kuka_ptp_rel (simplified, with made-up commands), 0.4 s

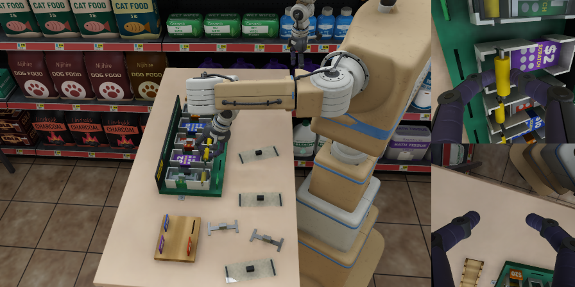R joints 102 25 -111 118 -70 2 47, 325 -189 177, 0 0 -100, -70 71 0, 54, tips 0 -36 146, 0 35 146. L joints 87 32 -121 107 -65 -33 15, 403 303 80, 32 19 -93, 80 47 38, 11, tips 0 14 146, 0 -14 146. Torso joints 637. Base. Camera -189 956 1051, 44 -53 -72, -80 -59 -6

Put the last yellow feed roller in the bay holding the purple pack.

R: GRIP(54.1)
L: PTP_REL {A1 -0.18, A2 -0.03, A3 -0.01, A4 -0.65, A5 0.43, A6 0.11, A7 -0.66}
L: GRIP(0.0)
